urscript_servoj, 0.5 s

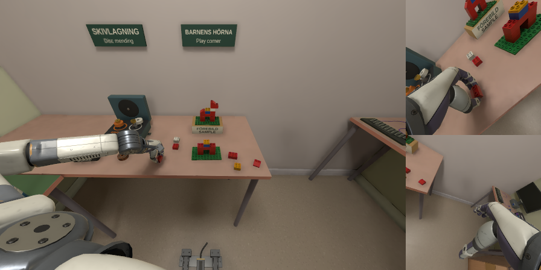R joints 86 90 -46 125 -89 92 -144, 400 -380 324, 0 0 -100, 100 0 0, 96, tips 15 -12 123, 21 106 124, 4 106 125, -13 107 122, -28 104 102. L joints 50 91 -69 124 46 -52 63, 451 414 45, 0 0 -100, -98 -21 0, 25, tips 15 -28 124, 24 -68 125, 6 -68 125, -10 -40 60, -21 -40 54. Torso joints 613. Base. Head 23 39. Camera 128 34 555, 71 31 -63, 40 -92 0
servoj([1.4961, 1.5693, -0.8084, 2.1902, -1.5472, 1.6056, -2.5208]) # right
rq_move(0) # right
set_thumb([0.015, -0.012, 0.123]) # right
set_index([0.021, 0.106, 0.124]) # right
set_middle([0.004, 0.106, 0.125]) # right
set_ring([-0.013, 0.107, 0.122]) # right
set_little([-0.028, 0.104, 0.102]) # right
servoj([0.8772, 1.5920, -1.2080, 2.1698, 0.8007, -0.9097, 1.0996]) # left
rq_move(188) # left
set_thumb([0.015, -0.028, 0.124]) # left
set_index([0.024, -0.068, 0.125]) # left
set_middle([0.006, -0.068, 0.125]) # left
set_ring([-0.010, -0.040, 0.060]) # left
set_little([-0.021, -0.040, 0.054]) # left
set_torso([0.613])
set_base([0.000, 0.000, 0.0000])
set_head([0.4074, 0.6824])

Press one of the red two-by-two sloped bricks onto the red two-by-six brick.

servoj([1.4982, 1.5660, -0.8058, 2.1864, -1.5460, 1.6105, -2.5219]) # right
servoj([1.0904, 1.2073, -1.1642, 2.0838, 0.8055, -1.3645, 1.2190]) # left
rq_move(227) # left
set_thumb([0.020, -0.067, 0.105]) # left
set_index([0.021, -0.047, 0.118]) # left
set_middle([0.005, -0.047, 0.116]) # left
set_ring([-0.010, -0.042, 0.056]) # left
set_little([-0.021, -0.041, 0.052]) # left
set_torso([0.611])
set_base([0.000, 0.000, 0.0001])
